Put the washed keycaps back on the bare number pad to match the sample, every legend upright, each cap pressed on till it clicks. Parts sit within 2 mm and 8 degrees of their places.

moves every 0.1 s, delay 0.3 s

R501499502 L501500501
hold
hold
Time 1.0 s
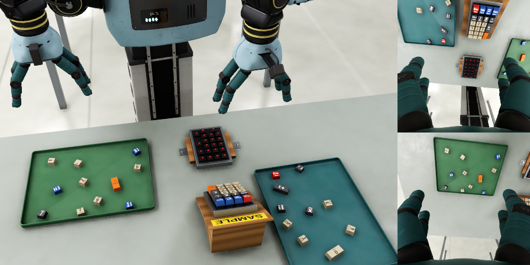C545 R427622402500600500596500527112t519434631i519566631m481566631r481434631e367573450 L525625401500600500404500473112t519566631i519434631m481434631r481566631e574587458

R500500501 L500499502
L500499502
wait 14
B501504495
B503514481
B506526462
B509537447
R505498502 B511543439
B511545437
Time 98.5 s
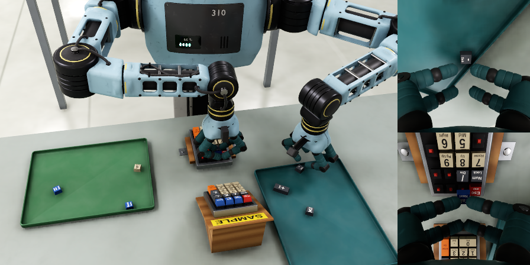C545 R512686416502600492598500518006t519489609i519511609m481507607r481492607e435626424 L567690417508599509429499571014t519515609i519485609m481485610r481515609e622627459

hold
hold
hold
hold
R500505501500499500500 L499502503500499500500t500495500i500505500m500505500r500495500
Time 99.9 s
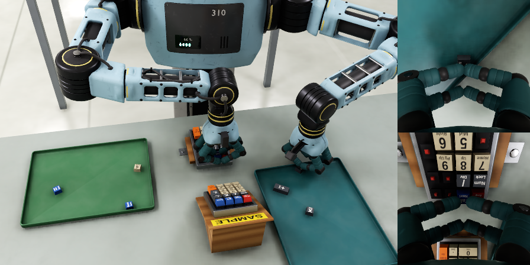C545 R512690416501600492598501519006t519489609i519511609m481507607r481492607e435628424 L566694418508599509428500569000t519506609i519493609m481493610r481507610e622628459

R499496500t500501500i500499500 L503502489i500516487m500516485r500484485
R500498500t500501500i500499500m500496501 L503501489
R500501500t500503498i500496497m500497497r500503497 L502501491r500485486
R500504501t500508495i500489492m500490491r500510491 L502501494
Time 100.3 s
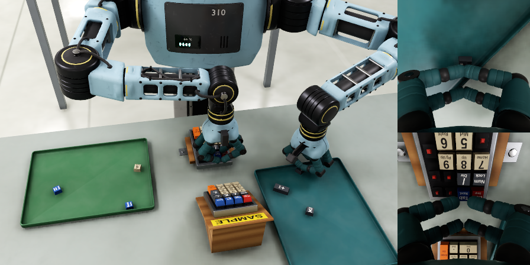C545 R512688416501600492598500519007t519488609i519512609m481507609r481492608e435627424 L567695416508599508428500569000t519505607i519495607m481495608r481505608e621628459

R499507501t500505500i500495500m500498499r500502499 L501497497m500515486
R499509501t500503502i500497503r500502501 L500493499t500490493i500515488
R499509501t500501500i500499500m500496498r500504498 L499488501t500494496i500510492m500510491r500490491
R499507501t500506495i500490493m500488491r500512491 L498485503t500503500i500499498m500499498r500501498
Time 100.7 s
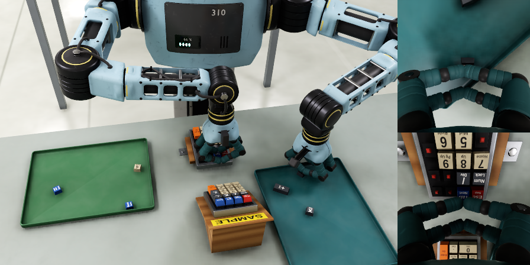C545 R512689416501600492598501519000t519493607i519506606m481505608r481494608e435627424 L568695413508599508428500569000t519505607i519496607m481495608r481505608e621628457

Rt500510492i500485487m500482484r500518484 L499488503t500509501i500491501m500491501r500509501
R499504501i500485487m500482483r500518483 Lt500509501i500490501m500491501r500510501
R499497501i500486489
R498490501t500509494 Li500496501m500496501r500504501
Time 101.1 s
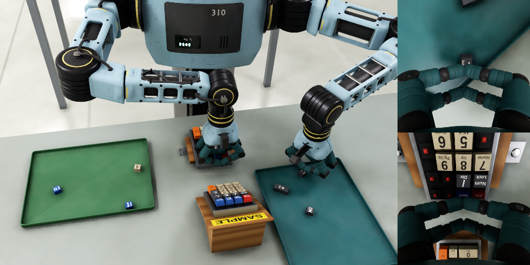C545 R512691416501600492598500519000t519494606i519505606m481505609r481495609e435628424 L568691413508599508428500569000t519507608i519494607m481494608r481506608e621627457

R493486499499499500500 L499499501
R484485497499498500500m500483484r500517484
R468490493499496500500t500505496i500491493m500489489r500511489e469491505
R451495489500495500500t500497500i500502499m500500496r500500496 Le500497499
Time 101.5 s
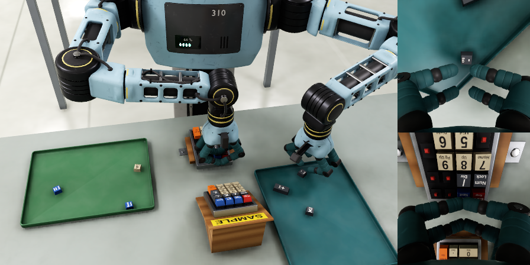C545 R512690416501600492598501519000t519495607i519504607m481505609r481495609e435628424 L568690413508599509428500569013t519515609i519485609m481486609r481515609e621627458

R435498485500493500500t500491502i500510502m500509500r500491500
R425499483501492500500i500510502m500510501r500490501
R419500482501491500500
R416500481501490501500
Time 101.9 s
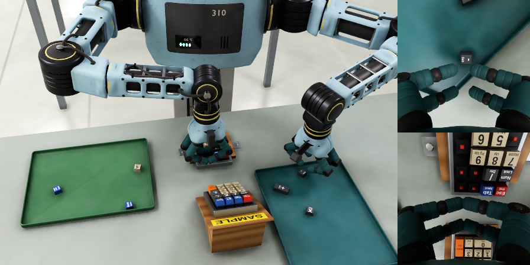C545 R501687413502600491597500523000t519492607i519506607m481506608r481494608e427626425 L568690413508599509428500569013t519515609i519485609m481485609r481515609e621627458

R415500481500490501500t500499500r500499500
R415500481500490501500
R415500481500491501500e455498545
R415500480500491501500e463498544
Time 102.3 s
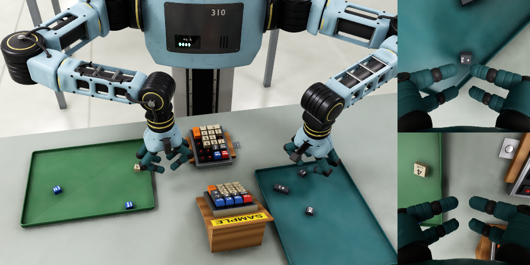C545 R476686407503600492594499533013t519486609i519514609m481515609r481485609e404625435 L568690413508599509428500569014t519515609i519485609m481485609r481515609e621626458

R415500480500491501500e470498541
R416501480500491501500
R422505482500491502500
R430509485500492502500
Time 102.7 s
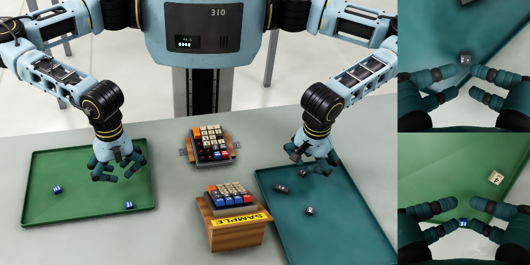C545 R449686400504600493590499543013t519485609i519515609m481515610r481485609e388625450 L568690413508599509428500569014t519515609i519485609m481485609r481515609e621626458

R446511489500494502500
R462509492500496501500
R479505495500498501500
R490502498
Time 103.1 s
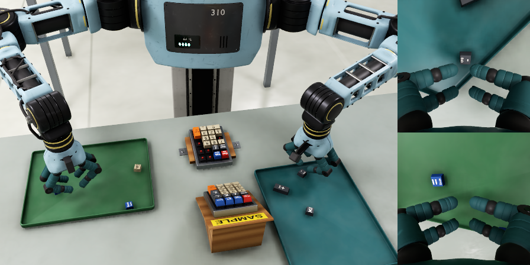C545 R424688394504600493586500551013t519485609i519515609m481515610r481485609e381626461 L567690413508599509428500569014t519515609i519485609m481485609r481515609e621626458

hold
hold
hold
hold
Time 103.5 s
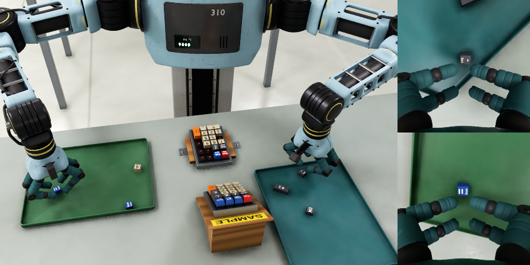C545 R417690392504600494584500554013t519485609i519515609m481515610r481485609e380626463 L567690413508599509428500569014t519515609i519485609m481485609r481515609e621626458

hold
R501499501
R502499501 L501500501
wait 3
L501505503
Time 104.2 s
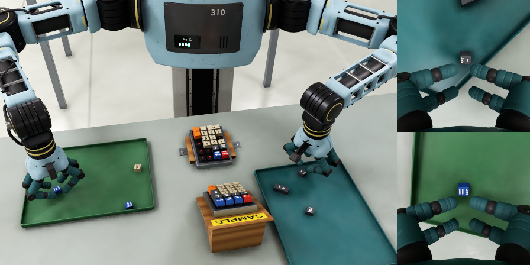C545 R417690392504600494584500554013t519485609i519515609m481515610r481485609e380626463 L568690413508599509428500569014t519515609i519485609m481485609r481515609e621626458

L501511504500501500500
L501514505
L500513504
L500508502
Lt500495500i500505500m500505500r500495500
